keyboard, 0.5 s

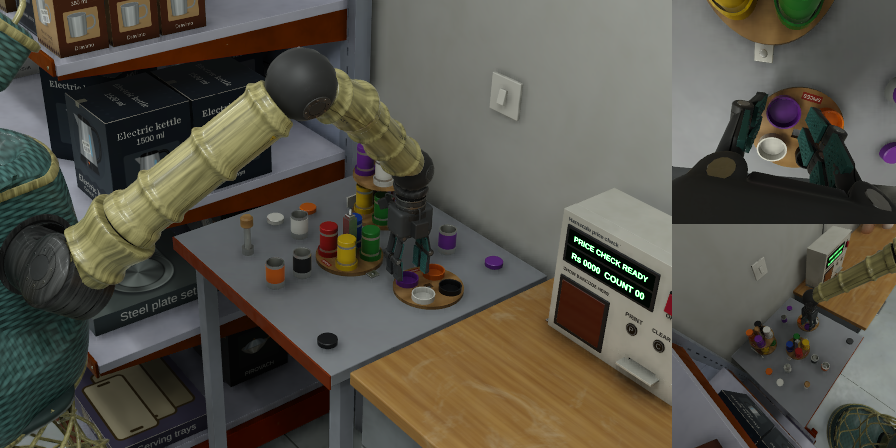R 163 1172 1794, 1 100 0, 89 -1 46, 53. Base. Camera 1223, 0 51 86, 100 -1 0

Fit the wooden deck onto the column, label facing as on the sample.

> f24 j1
